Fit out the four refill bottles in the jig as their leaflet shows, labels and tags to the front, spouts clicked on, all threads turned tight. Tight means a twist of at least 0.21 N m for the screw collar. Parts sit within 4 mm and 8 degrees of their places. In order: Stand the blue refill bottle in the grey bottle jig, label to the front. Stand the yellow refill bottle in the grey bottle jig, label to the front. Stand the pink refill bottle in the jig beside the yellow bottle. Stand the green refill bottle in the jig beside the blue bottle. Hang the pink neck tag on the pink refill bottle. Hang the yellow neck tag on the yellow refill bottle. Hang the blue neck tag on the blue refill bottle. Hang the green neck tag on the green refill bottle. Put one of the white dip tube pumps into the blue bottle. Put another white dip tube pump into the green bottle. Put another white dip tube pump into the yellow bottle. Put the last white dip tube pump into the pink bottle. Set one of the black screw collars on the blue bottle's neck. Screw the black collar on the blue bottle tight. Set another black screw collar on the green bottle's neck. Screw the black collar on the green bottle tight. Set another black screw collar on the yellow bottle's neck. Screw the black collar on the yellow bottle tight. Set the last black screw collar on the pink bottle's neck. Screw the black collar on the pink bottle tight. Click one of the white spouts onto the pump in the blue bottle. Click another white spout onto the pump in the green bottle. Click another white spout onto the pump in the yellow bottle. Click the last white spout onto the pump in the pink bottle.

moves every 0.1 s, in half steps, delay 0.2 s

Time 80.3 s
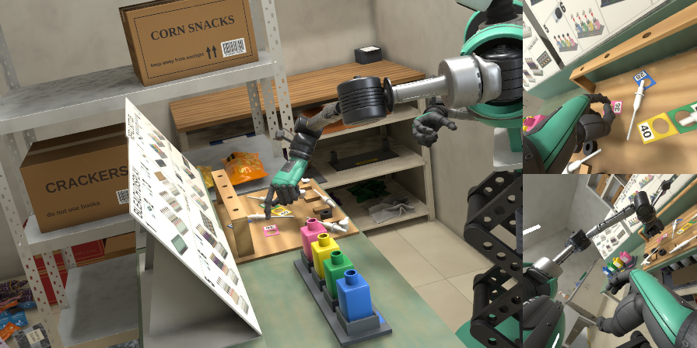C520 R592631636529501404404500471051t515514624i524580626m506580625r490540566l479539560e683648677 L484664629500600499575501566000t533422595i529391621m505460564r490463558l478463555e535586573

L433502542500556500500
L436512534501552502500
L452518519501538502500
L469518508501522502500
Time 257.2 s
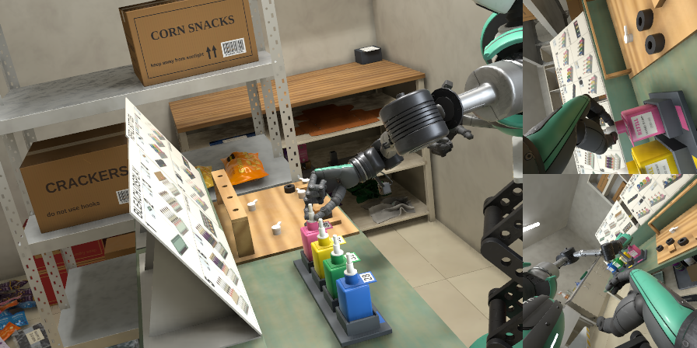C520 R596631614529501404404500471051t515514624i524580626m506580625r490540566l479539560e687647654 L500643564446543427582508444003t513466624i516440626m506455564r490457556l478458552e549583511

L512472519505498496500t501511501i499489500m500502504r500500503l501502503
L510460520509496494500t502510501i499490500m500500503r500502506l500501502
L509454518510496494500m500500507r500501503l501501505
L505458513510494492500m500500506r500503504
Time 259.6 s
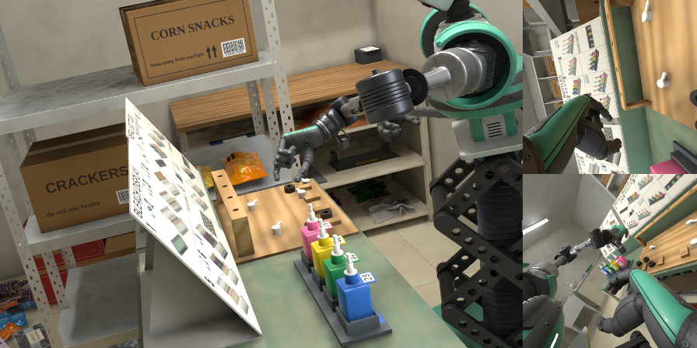C520 R573631659543500410410500457051t515514624i524580626m506580625r490540566l479539560e658648710 L488632601464553423592507462022t515479625i515427626m507457574r490459566l478461559e544580547

B508489505
hold
hold
hold
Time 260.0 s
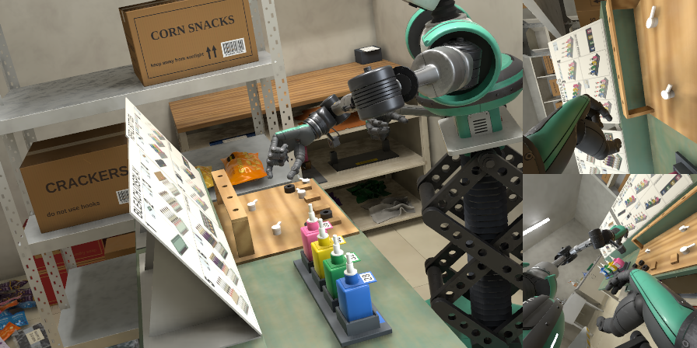C520 R568631667546500411411500454051t515514624i524580626m506580625r490540566l479539560e651648722 L485632606466552422593507464022t515479625i515427626m507457574r490459566l478461559e542580556

hold
hold
hold
hold
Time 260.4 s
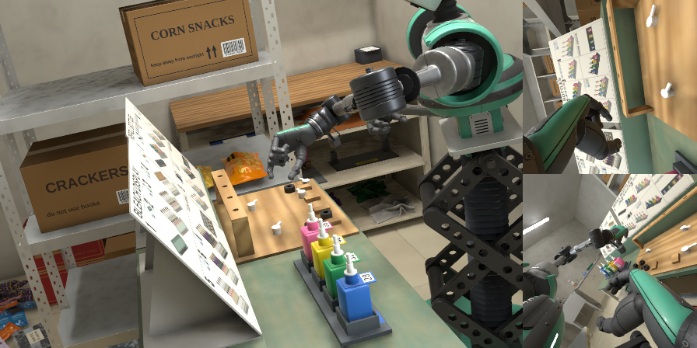C520 R568631666546501411411500454051t515514624i524580626m506580625r490540566l479539560e651648722 L485632606466553422593507464022t515479625i515427626m507457574r490459566l478461559e542580556

L503496497506494498500t500499500i500501500
L505494496513484495500
L507488495525472492500
L510484494534460489500
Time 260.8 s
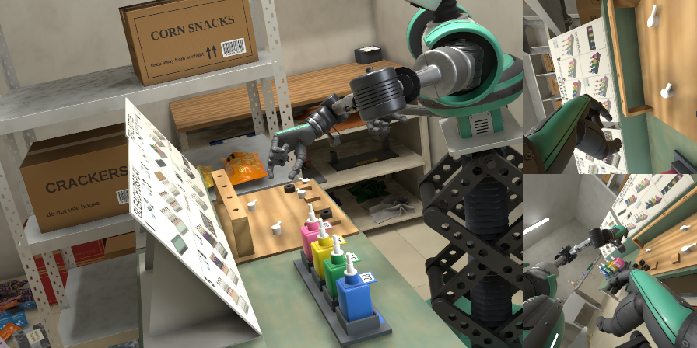C520 R568631666546501411411500454051t515514624i524580626m506580625r490540566l479539560e651648722 L486631605469555423594507467022t515479625i515427626m507457574r490459566l478461559e542580556

L515478488546448491500
L519478484551442493500
L519478484551444497500e517498483
L518480486543452500500e519492482
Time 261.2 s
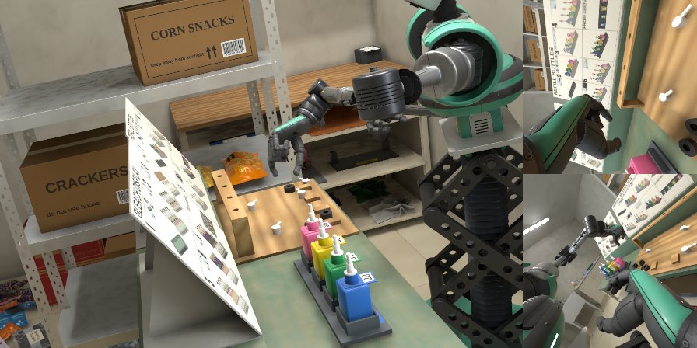C520 R568631666546501411411500454051t515514624i524580626m506580625r490540566l479539560e651648722 L489629604494575435600507498021t515478625i515428626m507457574r490459566l478461559e542580555

L513486489531464503500e516496485
L508490493520478503500
L503496497510490503500
L500496500503496501500
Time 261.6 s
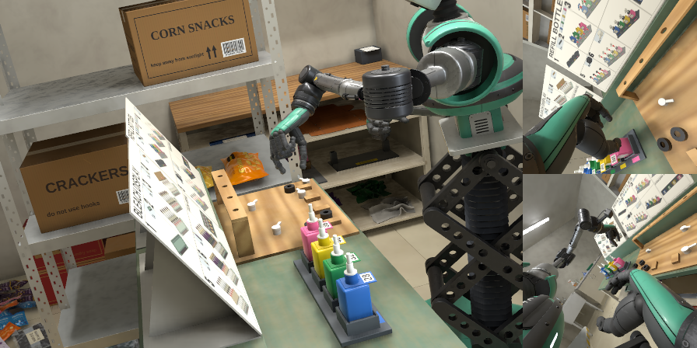C520 R568631666546501411411500454051t515514624i524580626m506580625r490540566l479539560e651647722 L493627602509590458596504529021t515478625i515428626m507457574r490459566l478461559e546579551

L500500500
hold
hold
Lt500501500i500499500
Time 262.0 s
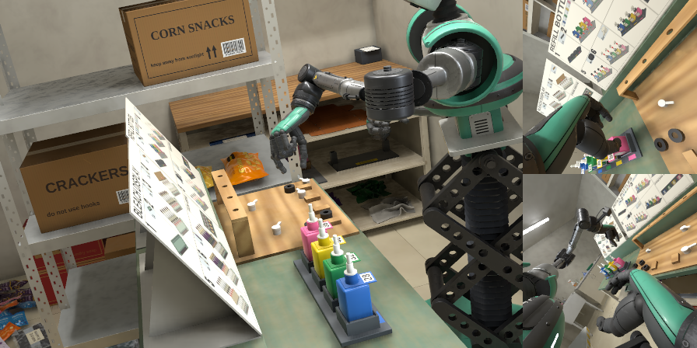C520 R568631666546501411411500454051t515514624i524580626m506580625r490540566l479539560e651648722 L493626602510592461595504532021t515478625i515428626m507457574r490459566l478461559e547579551

Lt500508501i501490501m499499511
Lt500520501i503479501m498487533
Lt500529499i505475500m498458547
Lt500526497i505480498m499446538
Li506486497m502452517
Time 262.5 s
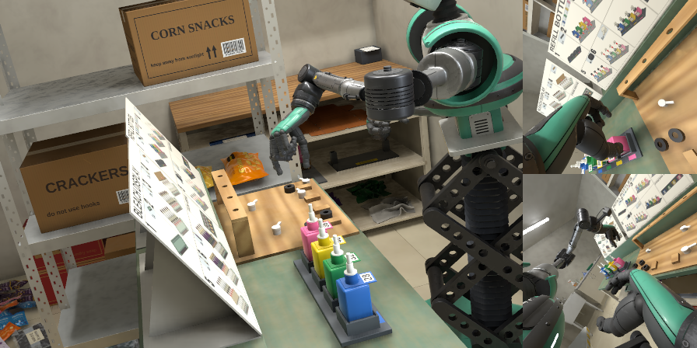C520 R568631666546501411411500454051t515514624i524580626m506580625r490540566l479539560e651648722 L493626602510592461595504532044t515491626i517413627m505452597r490459566l478461559e547579551

Lm502473502
Lm502488500
hold
hold
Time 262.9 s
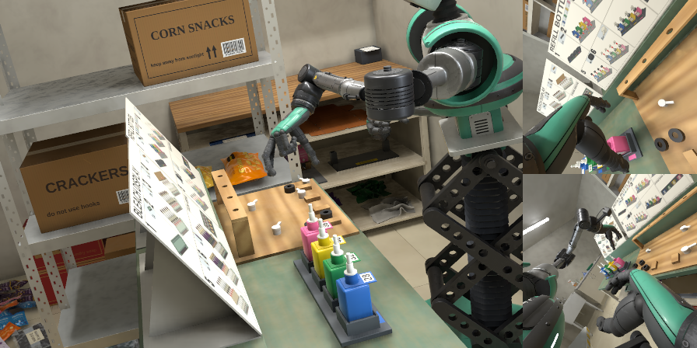C520 R568631666546501411411500454051t515514624i524580626m506580625r490540566l479539560e651648722 L493626602510592461595504532096t515512623i524395624m506396625r490459566l478461559e547579551

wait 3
L504512499504494500500t500490501i500509501m500505499
L507528495510484503500t500484501i500514501m500511499
L512552491516472507500t500484501i500514501m500511500
L516574487521460509500t500486500i500512500m500513500
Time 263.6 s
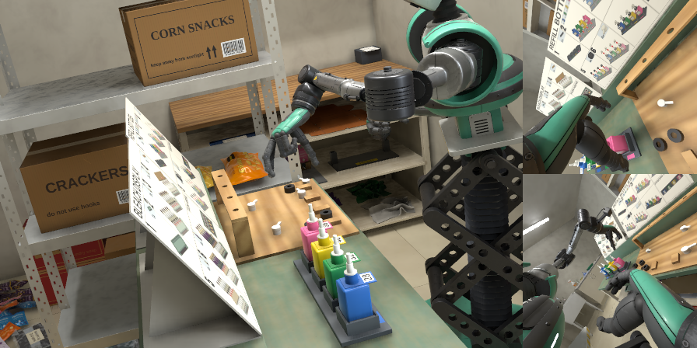C520 R568631666546501411411500454051t515514624i524580626m506580625r490540566l479539560e651648722 L494629602511593464593503536087t515503624i524403625m507399625r490459566l478461559e547580550

L522596485527450513500t500493500i500505500m500513500
L526608483531442518500t500495500i500504500m500511500
L528604485529444519500i500504500m500505500e518532486
L525590488523452519500t500496500i500502500m500499500e512524493
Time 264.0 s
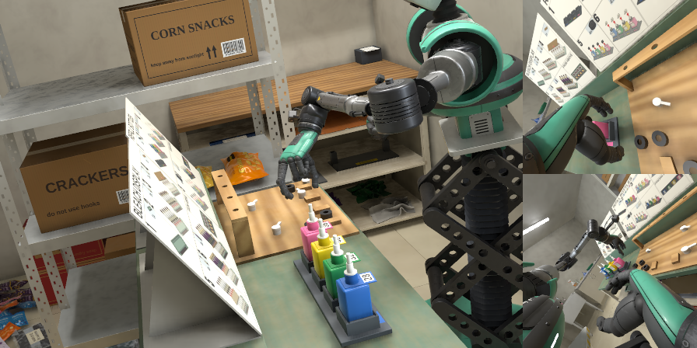C520 R568631666546501411411500454051t515514624i524580626m506580625r490540566l479539560e651648722 L497644600511598481580503561063t515491624i524413625m507413625r490459566l478461559e549585549

L518566491515464516500t501491500i500504500m500502500r500500498l501500499
L513544495511476511500t500501500i500501500m500501500r500501500l501500500
L506520498t500503500
Lr500500501
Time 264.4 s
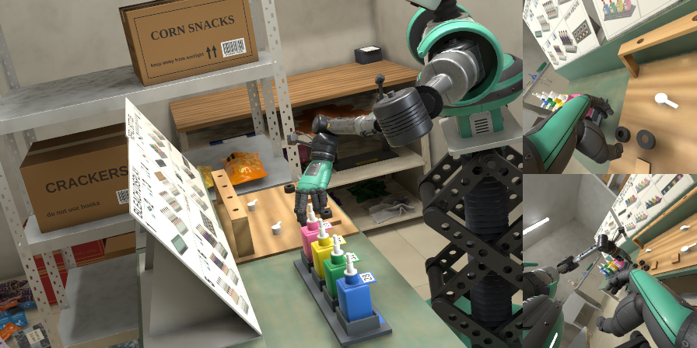C520 R568631666546501411411500454051t515514624i524580626m506580625r490540566l479539560e651647722 L501661599502600497557502582054t515485624i524417625m507416625r490460565l479461559e551591547

L500500500500500500500
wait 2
L501518502t500494500i500505500m500505500
L499536503
L501542502i500505500m500505500
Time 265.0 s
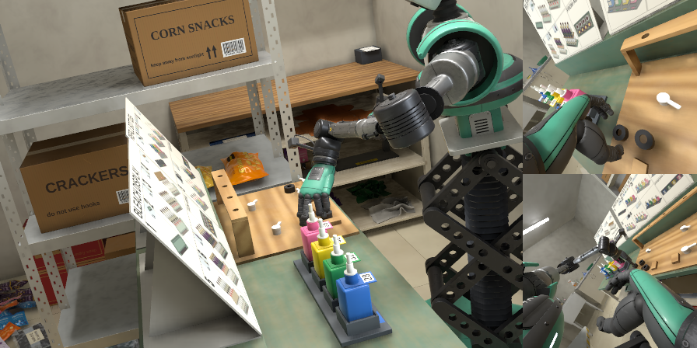C520 R568631666546501411411500454051t515514624i524580626m506580625r490540566l479539560e651647722 L502663598500600499555501584058t515490624i524417625m507417625r490460566l479461559e552592547

L501534502t500496500i500505500m500505500
L501518502t500496500i500505500m500505500
L500506500i500505500m500505500
Lt500497500i500505500m500505500
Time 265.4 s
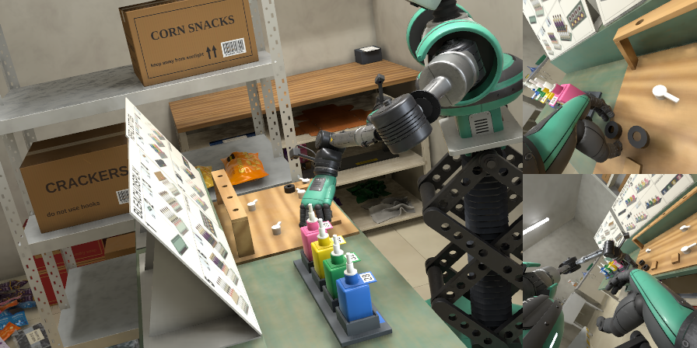C520 R568631666546501411411500454051t515514624i524580626m506580625r490540566l479539560e651647722 L501670599500600499555501584044t515483624i524424626m507424625r490460566l479460559e551595548

Lt500496500i500505500m500505500
Li500505500m500505500
Lt500496500i500506500m500505500
Lt500496500i500505500m500505500
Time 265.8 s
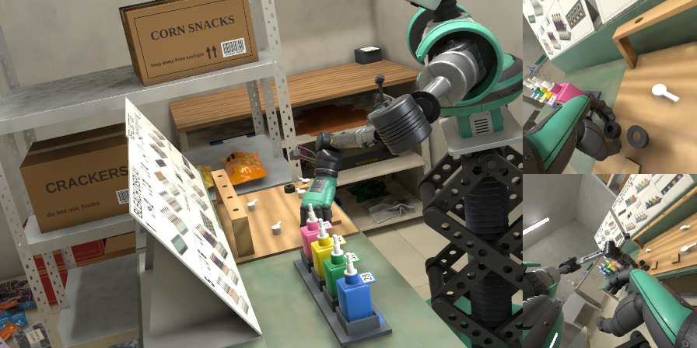C520 R568631666546501411411500454051t515514624i524580626m506580625r490540566l479539560e651647722 L501671599500600499555501584032t515478624i524431626m506431625r490460566l479460559e550595548

Lt500496500i500506500m500505500
Lt500499500i500501500m500501500
Lt500495499i499502499m500502499r500500499
Lt501489498i499504498m500504498r500500497l500500498
Lt501486497i499506498m499506497
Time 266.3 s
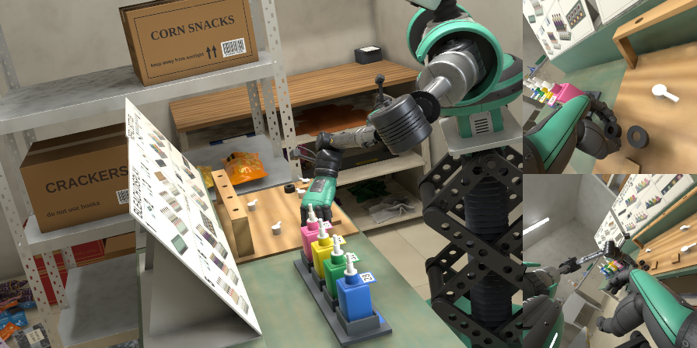C520 R568631666546501411411500454051t515514624i524580626m506580625r490540566l479539560e651647722 L501671599500600499555501584028t515478625i524435626m507434626r490460566l479460559e550595548

Lr500500497l500500497e509522496
Lt501487497i499507499m500507498r500500497e516538496
L502500499498500501500r500500497l501500498e520544496
Lr500500497l501499498e519540499
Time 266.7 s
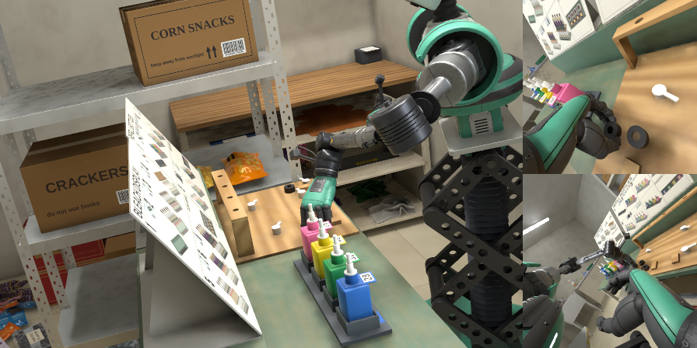C520 R568631666546501411411500454051t515514624i524580626m506580625r490540566l479539560e651648722 L501671599501600499555501584026t515476624i524436625m506434625r490460563l479460557e552599548

Le519540499
Lr500500497l500500498e520542501
L498500501t500491498i500504498m499505498l500500498e522544502
Lr500499498l500500498e523544504
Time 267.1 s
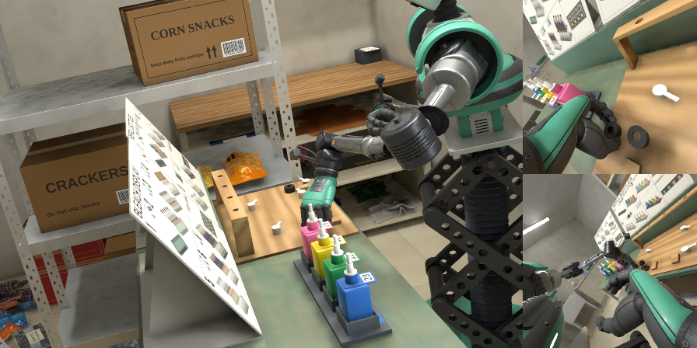C520 R568631666546501411411500454051t515514624i524580626m506580625r490540566l479539560e651647722 L502671599500600498555502584026t515476624i524436626m507434625r491460560l479460554e555605548

Ll500499498e524546506
L500498500i499504499r499499499e527548509
Le529548512
Lr499499499l500499499e529550514
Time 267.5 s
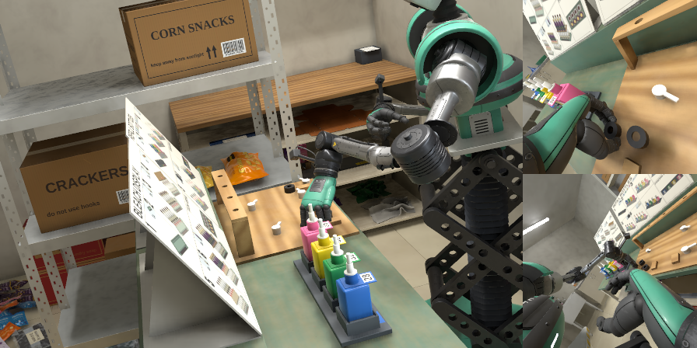C520 R568631666546501411411500454051t515514624i524580626m506580625r490540566l479539560e651648722 L501671599501600498555501583026t515476624i524436625m506434625r491459558l479459552e559614548

Lt500489498i499505499e531554518
L498500501r500498499e533558524
L498498501499500503500e535558529
L500500500t501488497m500506498e537558535
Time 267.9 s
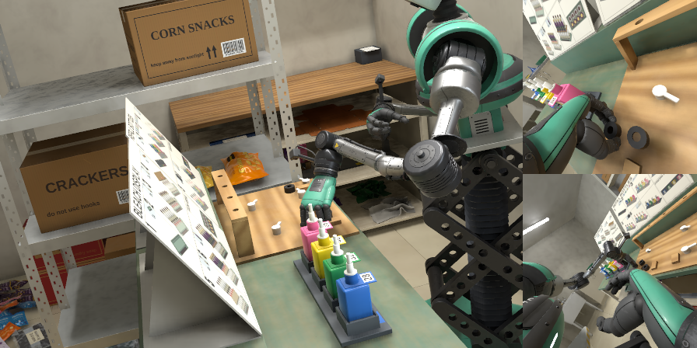C520 R568631666546501411411500454051t515514624i524580626m506580625r490540566l479539560e651647722 L502671599501600498555501584026t515476624i524436625m506434625r490458556l478458551e567627553

Lt501487497i499506498m500507498e540558540
L499500498e538558547
Le538556552
Le538554558
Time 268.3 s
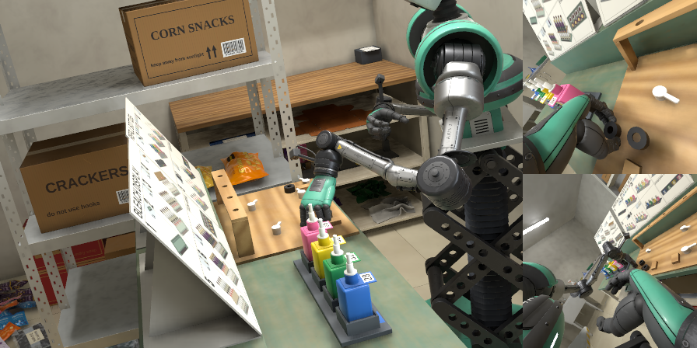C520 R568631666546501411411500454051t515514624i524580626m506580625r490540566l479539560e651647722 L502671599500600499555501583025t515476624i524436625m506434625r490457556l478458551e575638560

L500498500e538550563
Le535546568
Le535542572
L499496498498498501500e528532564
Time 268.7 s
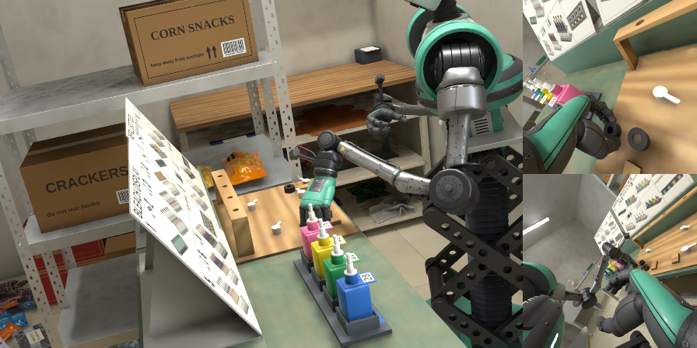C520 R568631666546501411411500454051t515514624i524580626m506580625r490540566l479539560e651648722 L501671599501600499555501583025t515476624i524436625m506434626r490457556l478458551e582649573

L500490496498496501500e512516536
L502474488498492501500e496502512
L501452476499486503500e490506530
L501426459499476503500e491522602
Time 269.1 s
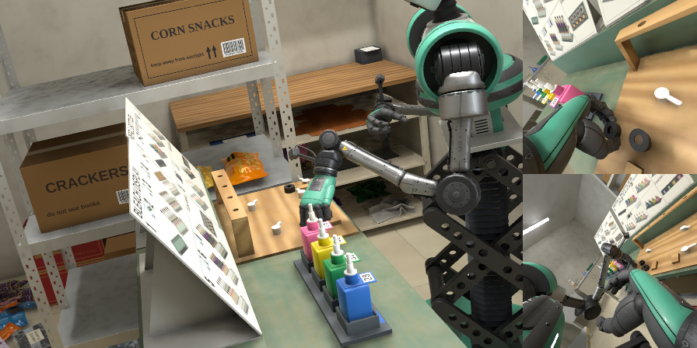C520 R568631666546501411411500454051t515514624i524580626m506580625r490540566l479539560e651648722 L501670599501600499554501584025t515476624i524436625m506434626r490457556l478458551e585653581

L505408442498466501500e477522666
L510396432499460498500e448498680
L512392427499456498500e417468649
L512392422497452499500e399448609
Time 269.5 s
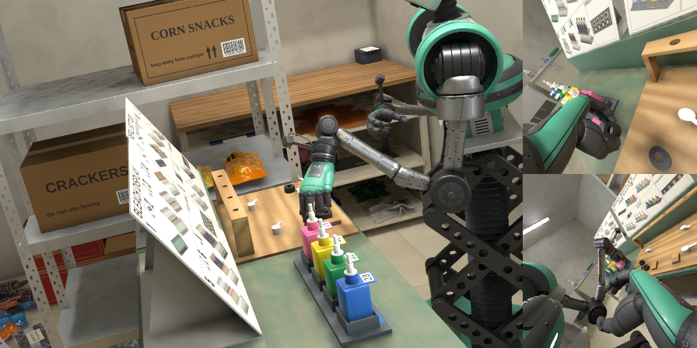C520 R568631666546501411411500454051t515514624i524580626m506580625r490540566l479539560e651647722 L502654589500600499538501592025t515476624i524436625m506434626r490457556l478458551e579655608

L513396419497452499500e391436573
L513406413497452499500e395434535
L512424405499454498500e406440496
L510448390497454499500e421452464
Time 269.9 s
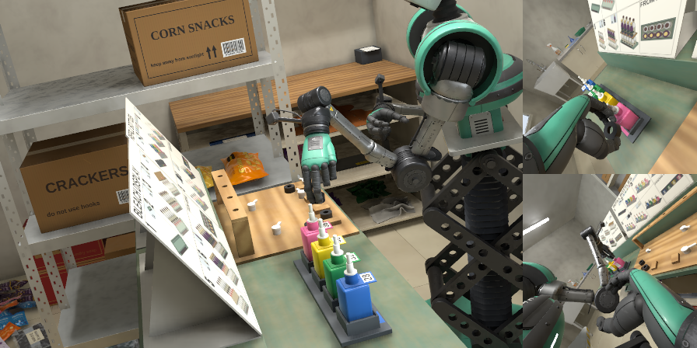C520 R568631666546501411411500454051t515514624i524580626m506580625r490540566l479539560e651648722 L504635576500600500511500599025t515476624i524436625m506434626r490457556l478458551e564647623

L512472377497454499500e439464438
L512490368498452501500e452470427
L515498363498452501500e456468427
L515504363496454501500
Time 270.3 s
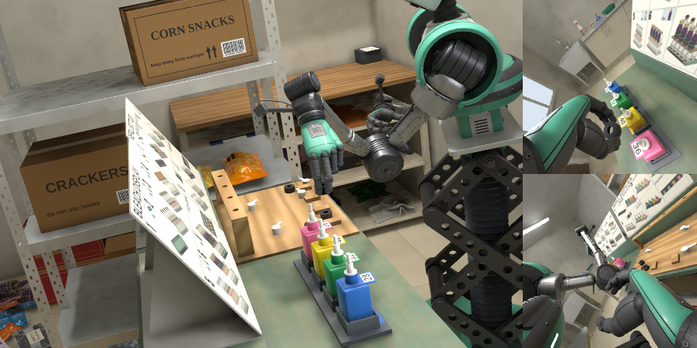C520 R568631666546501411411500454051t515514624i524580626m506580625r490540566l479539560e651647722 L507624552501600501476499597025t515476624i524436625m506434626r490457556l478458551e545635614

L515508365496454501500
L514508366499454503500
L515510369499456503500e466442425
L514514383498460501500e465430445
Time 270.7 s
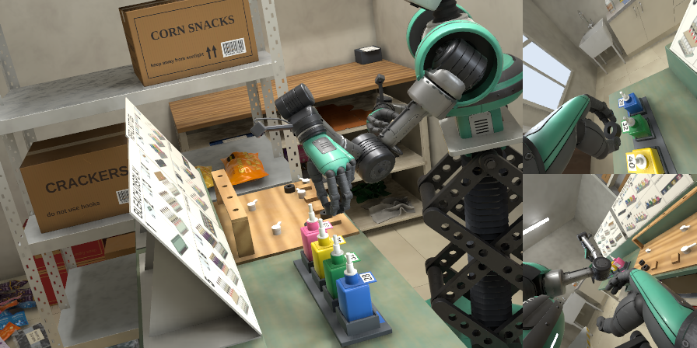C520 R568631666546501411411500454051t515514624i524580626m506580625r490540566l479539560e651647722 L510625529501600501449500586025t515476624i524436625m506434626r490457556l478458551e539630602

L508518406496468501500e470434462
L505516436496478501500e481450473
L502514462496488501500e492476484
L502510482
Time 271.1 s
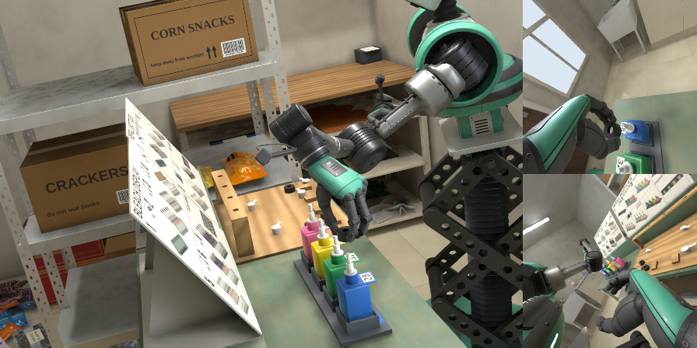C520 R568631666546501411411500454051t515514624i524580626m506580625r490540566l479539560e651647722 L513628506501600502428499569025t515476624i524436625m506434626r490457556l478458551e533617589

L500506494498498501500
hold
L500498500
hold
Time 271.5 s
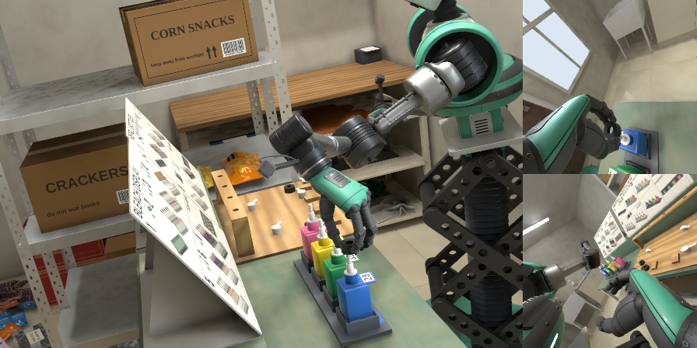C520 R568631666546501411411500454051t515514624i524580626m506580625r490540566l479539560e651647722 L513631501500600501424500565025t515476624i524436625m506434626r490457556l478458551e532614587

hold
L499500503502500499500
L495502504504500499500
L493502505506500498500
L494502507506500498500
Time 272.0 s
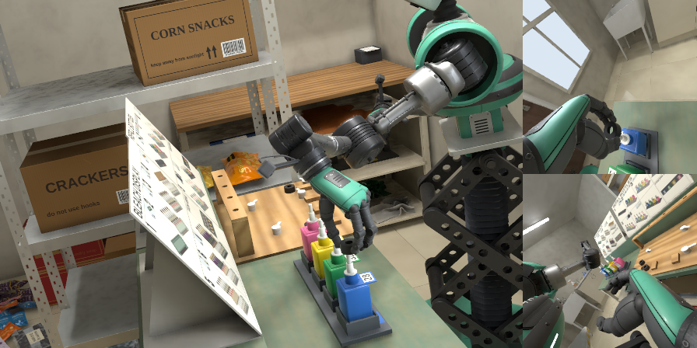C520 R568631666546501411411500454051t515514624i524580626m506580625r490540566l479539560e651647722 L513631501500600502424499565025t515476624i524436625m506434626r490457556l478458551e532614587

L496502506
hold
hold
hold
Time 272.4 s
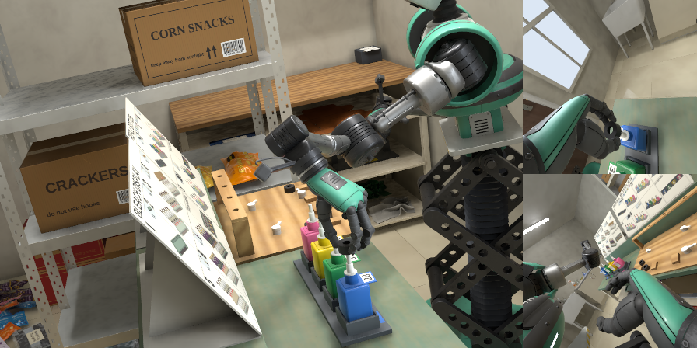C520 R568631666546501411411500454051t515514624i524580626m506580625r490540566l479539560e651647722 L512631502502600504424498565025t515476624i524436625m506434626r490457556l478458551e531613586

L500502500t500484496i499507498m500509496
L500506500t501478494i498510498m500512495
L500518500502500499500t501477493i498510497
L500530500i498511497m500512495
L500536500t502477493
L500536500t501484496i499507498m500509496
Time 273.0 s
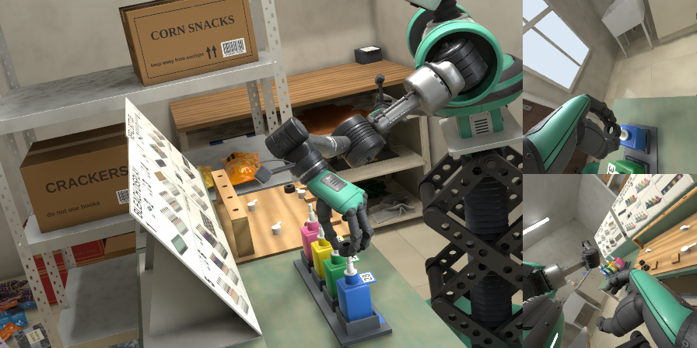C520 R568631666546501411411500454051t515514624i524580626m506580625r490540566l479539560e651647722 L512634502502600505424498565025t514475624i523437625m506434625r490457556l478458551e532614586

L501528497
L501518497
L501508497t501483496
L502504499
